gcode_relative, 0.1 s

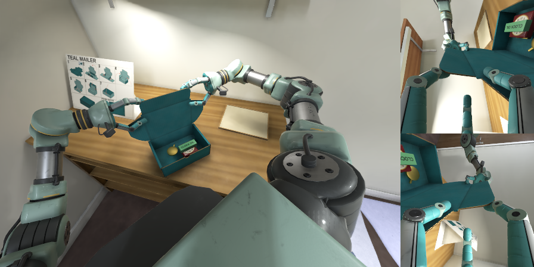R 520 -332 241, 21 96 -19, 53 5 84, 70, tips 0 -43 146, 36 22 146, -37 22 146. L 548 -140 241, -9 -98 -19, -49 21 -85, 71, tips 0 43 146, 36 -24 146, -38 -22 147. Base. Head -40 48. Camera 95 -44 571, 51 -43 -75, -64 -77 1

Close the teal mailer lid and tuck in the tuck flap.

T1 G91 G1 X-2.6 Y0.8 Z-0.8 A-0.9 B-3.9 C0.2 S69.4
T2 G91 G1 X-2.6 Y-0.3 Z-0.9 A-0.2 B-4.0 C0.0 S70.4
T2 M100 (index) 0.1 1.0 0.9
